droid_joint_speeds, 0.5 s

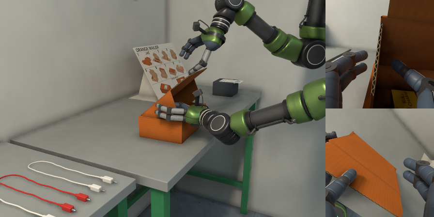R joints -30 -1 128 17 -101 72, 483 -5 253, 69 0 -72, 51 -71 49, 77, tips 0 -48 145, 12 47 146, -12 47 147. L joints -12 -14 77 135 -42 -54, 533 102 115, 99 0 10, 0 -100 0, 39, tips 0 28 145, 12 -28 147, -12 -28 147. Torso joints 710. Base. Camera 153 983 387, 38 -88 -28, -92 -40 -1

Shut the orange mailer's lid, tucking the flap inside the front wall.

[0.00, 0.00, 0.00, 0.00, 0.00, 0.00, 0.38, 0.000, 0.000, 0.000, 0.000, 0.000, 0.000, 0.000, 0.000, 0.000, -0.04, -0.34, 0.46, -0.30, 0.20, 0.43, 0.69, 0.000, 0.003, 0.000, 0.000, 0.000, 0.000, 0.000, 0.000, -0.002, 0.000, 0.000, 0.000, 0.000]
